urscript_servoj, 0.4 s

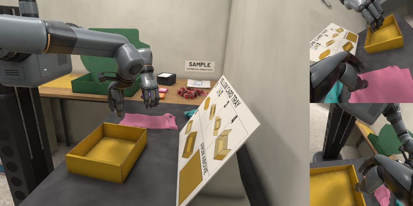R joints 78 75 -77 116 132 -70 -79, 435 -135 147, 0 0 -100, -60 80 0, 35, tips 17 21 124, 26 72 125, 6 72 125, -15 73 121. L joints 52 64 -61 123 70 -50 8, 510 59 107, 0 1 -100, -47 89 1, 34, tips 16 -22 124, 26 -72 125, 6 -72 125, -15 -73 121. Torso joints 634. Base. Camera 680 -813 444, -14 92 -35, 99 16 1
servoj([1.3642, 1.3035, -1.3506, 2.0276, 2.2999, -1.2266, -1.3827]) # right
rq_move(163) # right
set_thumb([0.017, 0.021, 0.124]) # right
set_index([0.026, 0.072, 0.125]) # right
set_middle([0.006, 0.072, 0.125]) # right
set_ring([-0.015, 0.073, 0.121]) # right
servoj([0.9064, 1.1121, -1.0716, 2.1515, 1.2146, -0.8785, 0.1373]) # left
rq_move(166) # left
set_thumb([0.016, -0.022, 0.124]) # left
set_index([0.026, -0.072, 0.125]) # left
set_middle([0.006, -0.072, 0.125]) # left
set_ring([-0.015, -0.073, 0.121]) # left
set_torso([0.634])
set_base([0.000, 0.000, 0.0000])

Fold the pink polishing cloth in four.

rq_move(162) # right
set_thumb([0.016, 0.021, 0.123]) # right
set_middle([0.006, 0.071, 0.124]) # right
servoj([0.9346, 1.0881, -1.0768, 2.1419, 1.4085, -0.9034, -0.1607]) # left
rq_move(165) # left
set_base([0.000, 0.000, 0.0003])
